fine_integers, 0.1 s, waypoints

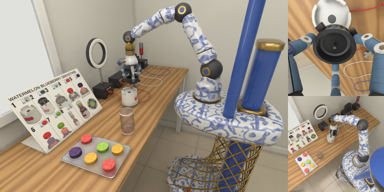R 538 29 180, -1 -1 -100, 61 -79 0, 80, tips 0 -52 147, 41 22 146, -40 22 146. Base. Camera 2 920 585, 40 -79 -47, -90 -44 -3
53830,2886,18005,29693,10069,-162,7999,0,-5199,14652,4050,2228,14638,-4030,2171,14633,0,0,0

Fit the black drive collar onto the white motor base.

54381,5962,17080,29823,9679,-166,6556,0,-3736,14489,1854,1090,14100,-1730,1171,14133,8,-28,0
